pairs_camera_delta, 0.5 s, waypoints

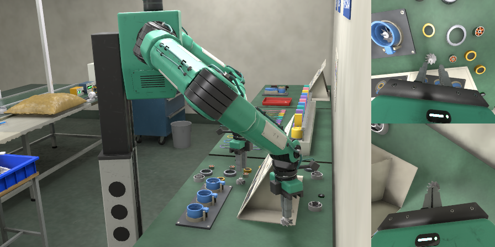R 309 274 1246, 10 95 28, 33 24 -91, 2. L 227 176 1654, 4 97 26, 59 -23 78, 30. Base. Camera 684, -5 -96 -26

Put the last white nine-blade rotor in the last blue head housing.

R: position x=-122 y=-17 z=+33 rotation rx=+0.5 ry=+6.4 rz=+1.1 grip=-2 | L: position x=+0 y=+0 z=+0 | base forward=+0 left=+0 turn_left=+0.0
